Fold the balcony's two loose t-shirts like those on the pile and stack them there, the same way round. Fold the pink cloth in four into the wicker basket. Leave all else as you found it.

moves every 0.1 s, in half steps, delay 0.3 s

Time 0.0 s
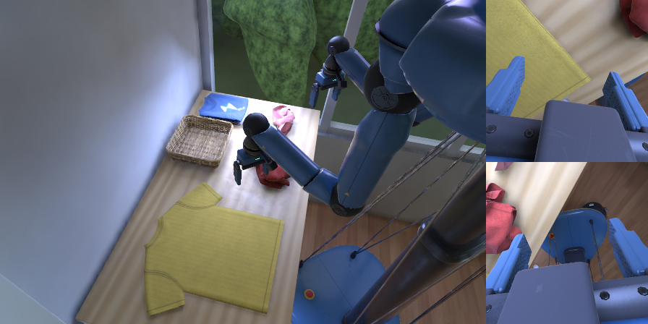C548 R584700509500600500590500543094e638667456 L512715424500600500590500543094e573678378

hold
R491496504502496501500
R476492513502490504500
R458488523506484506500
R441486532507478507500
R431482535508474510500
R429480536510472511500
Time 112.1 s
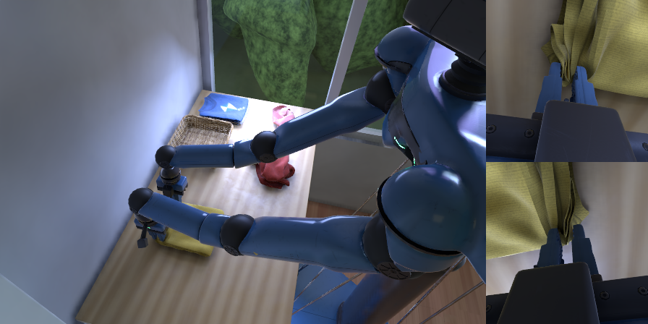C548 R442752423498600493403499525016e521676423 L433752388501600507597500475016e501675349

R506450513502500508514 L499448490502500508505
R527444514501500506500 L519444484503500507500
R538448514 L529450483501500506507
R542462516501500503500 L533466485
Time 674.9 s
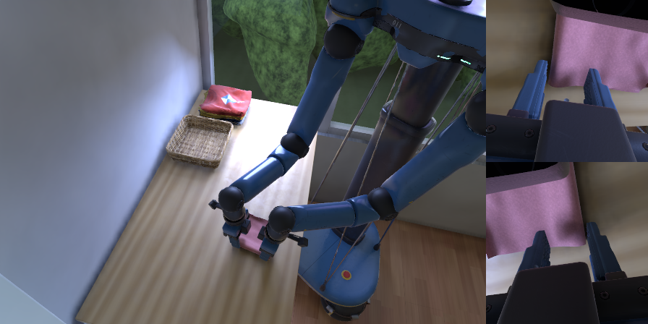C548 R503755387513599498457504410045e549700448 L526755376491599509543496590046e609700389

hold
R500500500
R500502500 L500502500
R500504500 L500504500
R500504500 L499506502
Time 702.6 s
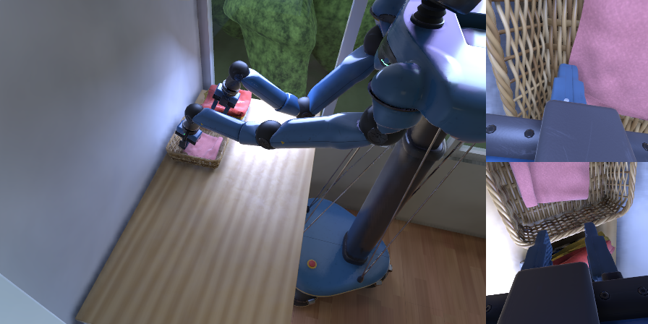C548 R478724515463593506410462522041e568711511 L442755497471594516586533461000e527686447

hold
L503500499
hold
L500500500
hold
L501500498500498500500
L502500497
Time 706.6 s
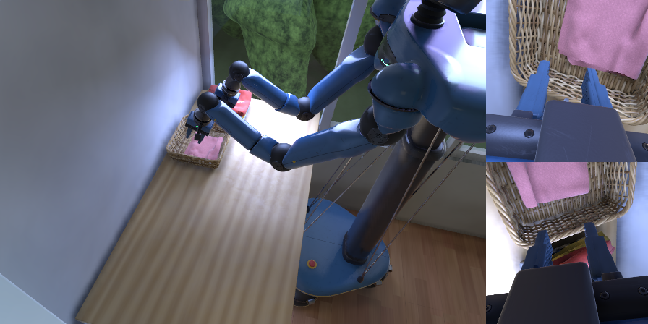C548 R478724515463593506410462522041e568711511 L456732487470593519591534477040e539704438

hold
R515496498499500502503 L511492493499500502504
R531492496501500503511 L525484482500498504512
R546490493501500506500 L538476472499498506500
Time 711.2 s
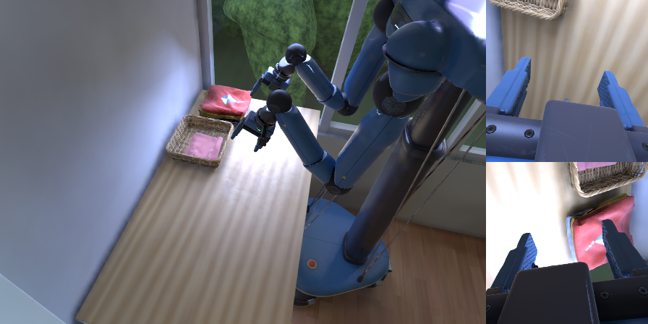C548 R522699512455589506413455521079e608701510 L505700452459590517587544478081e581701413

R500458500e502458501 L500460500e503458499
R500466500e507460500 L500466500e507460497
R501476498e512466500 L500474500e509466496
R501488498e507482500 Le507482497
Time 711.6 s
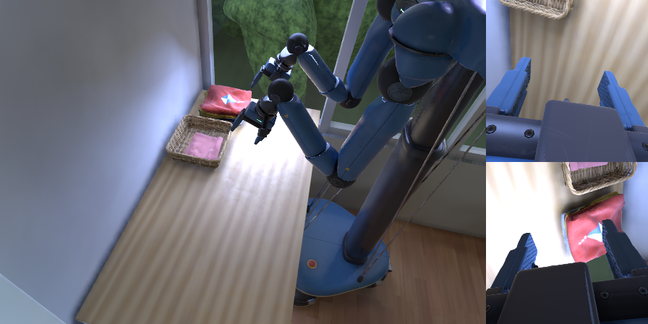C548 R522690512455589506413455521079e608691511 L505690452459590517587544478081e581691413

R500496500
L500498500
hold
hold
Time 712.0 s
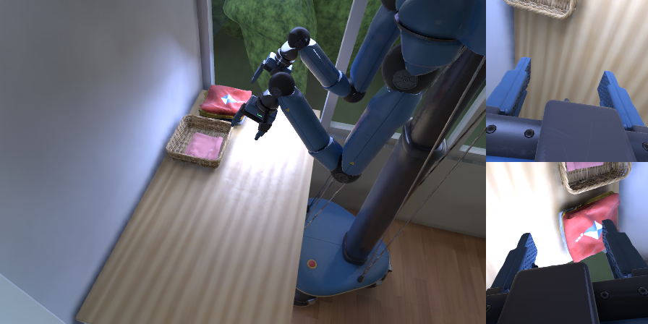C548 R523687512455589506413455521079e610686511 L505687452459590517587544478081e582686412

hold
hold
hold
hold
hold
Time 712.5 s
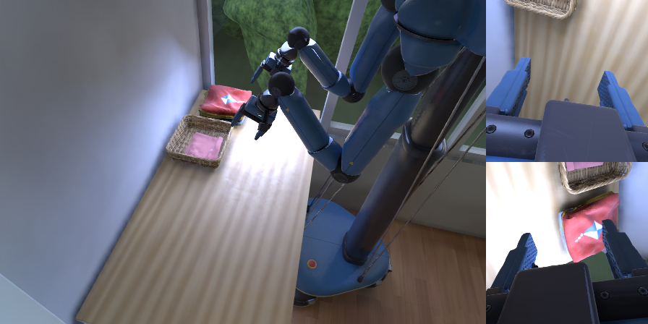C548 R522687512455589506413455521079e610687511 L505687452459590517587544478081e582687412

hold
hold
hold
hold
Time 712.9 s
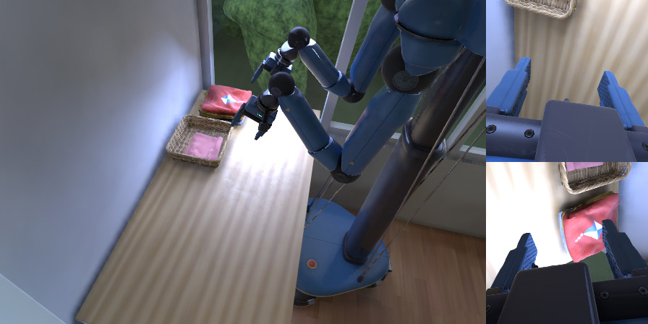C548 R522687512455589506413455521079e610687511 L505687452459590517587544478081e582687412

hold
hold
hold
hold
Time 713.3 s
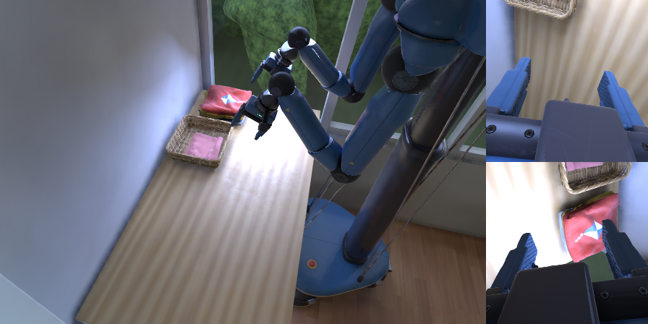C548 R522687512455589506413455521079e610687511 L505687452459590517587544478081e582687412

done
